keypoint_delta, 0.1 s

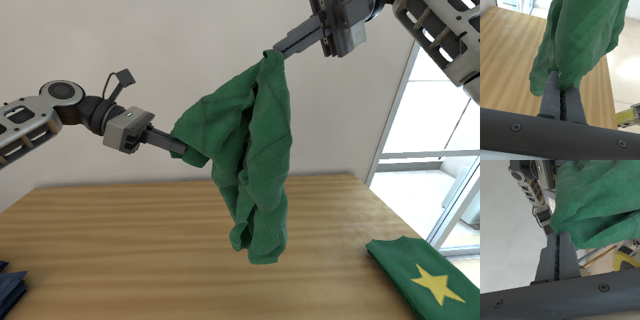R 68 -3 363, -84 50 -21, 48 87 12, 2. L -123 174 385, 90 44 7, 8 0 -100, 3. Base. Head -5 28. Camera 549, 0 47 88, 100 0 0

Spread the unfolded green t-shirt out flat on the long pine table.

R506502501505506500500498499 L478467494497506495496506504 B500500500
